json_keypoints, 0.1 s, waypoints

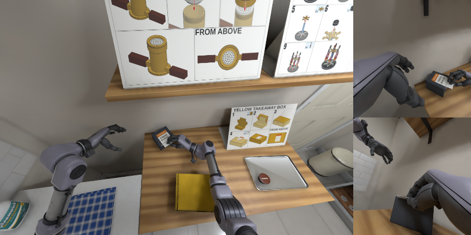R 597 48 79, 12 89 -43, 46 34 82, 0, tips 15 42 123, 21 53 125, 5 61 125, -11 40 59, -27 38 54. L 523 272 259, 22 -50 -84, -97 -4 -23, 79, tips 15 1 124, 25 -94 126, 5 -94 125, -15 -94 122, -37 -90 109. Base. Head 0 50. Camera 237 0 766, 64 0 -77, 0 -100 0
{"right": {"points": [582.0, -58.8, 130.7, 592.0, 45.0, 70.4, 601.2, 51.7, 86.8], "thumb": [15.0, 42.2, 123.2], "index": [21.0, 53.3, 125.4], "middle": [5.0, 60.7, 124.8], "ring": [-11.5, 40.1, 58.7], "little": [-27.2, 37.8, 53.6]}, "left": {"points": [497.0, 332.6, 359.1, 474.6, 270.0, 247.6, 571.2, 274.2, 270.0], "thumb": [14.6, 0.5, 124.3], "index": [24.8, -93.7, 125.7], "middle": [5.0, -93.8, 125.2], "ring": [-15.0, -94.0, 121.9], "little": [-37.0, -89.6, 108.8]}, "base": [0.0, 0.0, 0.000], "head": [0.002, 0.873]}

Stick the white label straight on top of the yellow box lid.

{"right": {"points": [582.2, -59.1, 140.5, 592.0, 43.8, 78.7, 601.2, 50.8, 95.0], "thumb": [17.0, 53.5, 119.3], "index": [20.0, 44.8, 121.7], "middle": [5.0, 54.9, 122.2], "ring": [-11.5, 41.1, 56.4], "little": [-27.1, 38.6, 52.9]}, "left": {"points": [496.9, 331.6, 359.3, 474.2, 270.0, 247.3, 570.6, 273.1, 269.9], "thumb": [14.8, -0.2, 124.4], "index": [24.5, -93.1, 125.6], "middle": [5.0, -93.9, 125.2], "ring": [-14.8, -93.5, 121.8], "little": [-37.3, -92.9, 107.4]}, "base": [0.5, 0.2, 0.000], "head": [0.000, 0.879]}
